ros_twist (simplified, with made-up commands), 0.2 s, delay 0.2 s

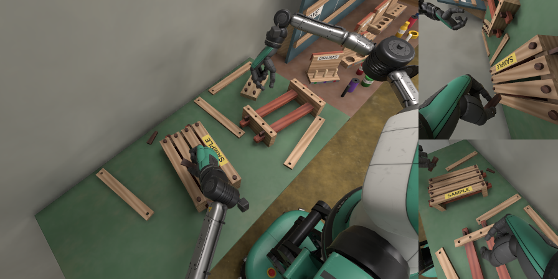R 549 -205 208, -62 14 -77, 68 58 -45, 6, tips 16 31 123, 16 62 124, 6 43 73, -10 40 66, -21 39 59. L 504 192 192, 63 34 -70, -45 89 4, 5, tips 15 -32 124, 15 -61 125, 7 -44 67, -10 -42 60, -21 -41 54. Base. Camera 227 330 828, 42 -32 -85, -68 -73 -6

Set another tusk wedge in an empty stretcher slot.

right_twist: {linear: {x: 0.047, y: 0.131, z: 0.058}, angular: {x: -0.12, y: 0.46, z: -0.48}}
right_gripper: {position: 0.011}
right_thumb: {thumb_x: -0.001, thumb_y: -0.036, thumb_z: 0.012}
right_index: {index_x: -0.005, index_y: 0.044, index_z: 0.015}
right_middle: {middle_x: 0.000, middle_y: 0.001, middle_z: 0.008}
right_ring: {ring_x: -0.001, ring_y: 0.000, ring_z: 0.008}
right_little: {little_x: 0.002, little_y: 0.000, little_z: 0.007}
left_twist: {linear: {x: 0.009, y: -0.238, z: 0.031}, angular: {x: 0.29, y: -0.25, z: -0.41}}
left_gripper: {position: 0.000}
left_thumb: {thumb_x: 0.000, thumb_y: 0.000, thumb_z: 0.000}
left_index: {index_x: 0.000, index_y: 0.000, index_z: 0.000}
left_middle: {middle_x: 0.000, middle_y: 0.000, middle_z: 0.000}
left_ring: {ring_x: 0.000, ring_y: 0.000, ring_z: 0.000}
left_little: {little_x: 0.000, little_y: 0.000, little_z: 0.000}
cmd_vel: {linear: {x: 0.000, y: 0.000}, angular: {z: 0.00}}
